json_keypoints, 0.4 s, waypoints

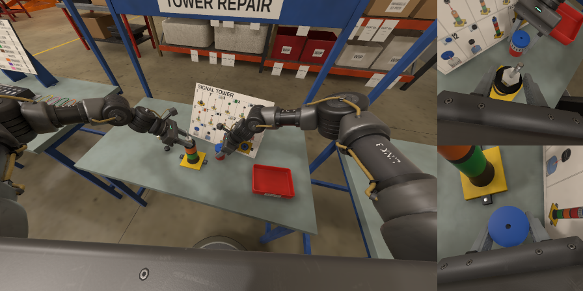R 575 19 61, 10 49 -87, 98 -21 0, 56. L 552 160 165, 21 -65 -73, -95 -30 0, 50. Base. Camera 126 4 665, 62 3 -78, 5 -100 0
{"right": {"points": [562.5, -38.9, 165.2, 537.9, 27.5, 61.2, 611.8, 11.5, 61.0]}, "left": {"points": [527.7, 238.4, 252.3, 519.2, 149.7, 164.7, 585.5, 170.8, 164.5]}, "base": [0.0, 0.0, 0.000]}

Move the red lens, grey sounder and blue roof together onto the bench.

{"right": {"points": [561.4, -38.9, 150.7, 542.8, 26.6, 46.6, 607.0, 12.3, 46.9]}, "left": {"points": [526.8, 237.9, 252.7, 518.6, 149.8, 164.5, 584.9, 171.0, 164.6]}}
